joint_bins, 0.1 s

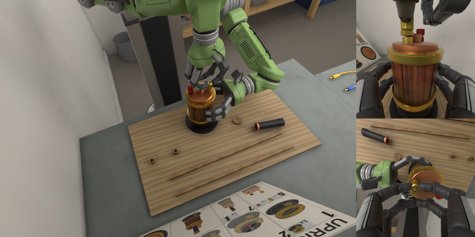R joints -29 -5 90 21 49 -134 160, 486 22 184, 0 0 -100, 13 -99 0, 10, tips 18 -13 131, 18 13 130, -18 6 130, -18 -6 130. L joints 7 3 41 21 124 -118 14, 490 -1 100, 0 -100 -4, -100 0 0, 79, tips 18 45 146, 18 -50 147, -18 -50 146, -18 45 146. Torso joints 801. Base. Camera 880 -155 620, -58 10 -81, 35 93 -13

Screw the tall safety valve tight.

128 128 128 128 128 128 128 20 128 125 129 128 130 129 128 130 128 128 126 128 128 128 128 128 128 128 128 130 128 128 128 128 128 128 128 128 128 128 128 128 128 128 128 128
